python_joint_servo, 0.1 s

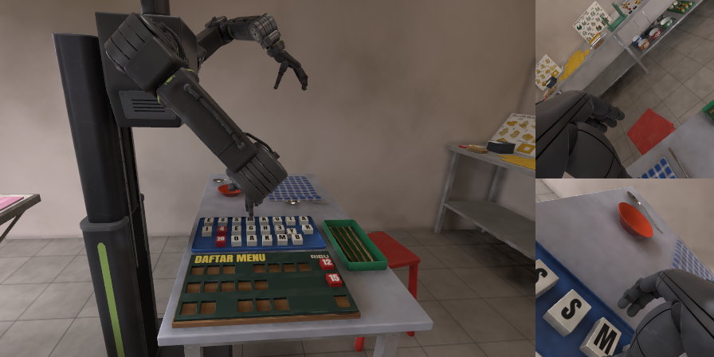R joints 45 17 -99 97 45 -39 -3, 291 101 48, 0 0 -100, -2 100 0, 51, tips 13 7 104, 20 71 105, 5 71 105, -8 34 55, -18 33 50. L joints 147 60 -127 135 83 -69 73, 429 203 470, 0 0 -100, -100 0 0, 81, tips 13 10 103, 18 -89 104, 3 -90 105, -11 -90 102, -24 -88 86. Torso joints 831. Base. Camera 241 -796 482, 11 94 -32, 99 -11 3
right.servo_j([0.786, 0.304, -1.732, 1.690, 0.788, -0.679, -0.059])
right.gripper.move(0.051)
right.move_thumb(0.013, 0.007, 0.104)
right.move_index(0.020, 0.071, 0.105)
right.move_middle(0.005, 0.071, 0.105)
right.move_ring(-0.008, 0.034, 0.055)
right.move_little(-0.018, 0.033, 0.050)
left.servo_j([2.570, 1.046, -2.220, 2.350, 1.455, -1.208, 1.268])
left.gripper.move(0.081)
left.move_thumb(0.013, 0.010, 0.103)
left.move_index(0.018, -0.089, 0.104)
left.move_middle(0.003, -0.090, 0.105)
left.move_ring(-0.011, -0.090, 0.102)
left.move_little(-0.024, -0.088, 0.086)
torso.move(0.831)
base.move(0.000, 0.000, 0.000)

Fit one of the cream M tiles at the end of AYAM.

right.servo_j([0.758, 0.302, -1.725, 1.671, 0.751, -0.671, -0.036])
right.gripper.move(0.043)
right.move_thumb(0.013, 0.013, 0.104)
right.move_index(0.020, 0.066, 0.105)
right.move_middle(0.005, 0.066, 0.105)
right.move_little(-0.017, 0.033, 0.050)
